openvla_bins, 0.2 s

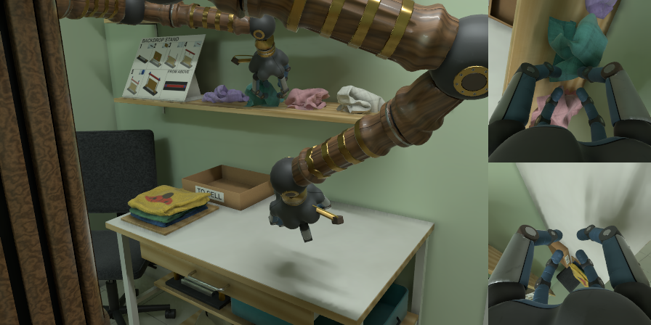R 152 148 1117, 20 42 89, -95 30 8, 46, tips 0 -33 179, 33 0 179, 0 33 179, -33 0 179. L 102 -262 1478, 17 52 84, -62 -61 50, 48, tips 0 34 179, 35 0 179, 0 -34 179, -34 0 179. Base. Camera 617, -4 -96 -28

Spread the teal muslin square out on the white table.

128 128 128 128 128 128 60 128 128 128 128 128 128 128 128 128 128 128 128 133 131 138 126 118 128 64 128 128 128 128 128 128 128 128 128 128 128 128 128 128 128
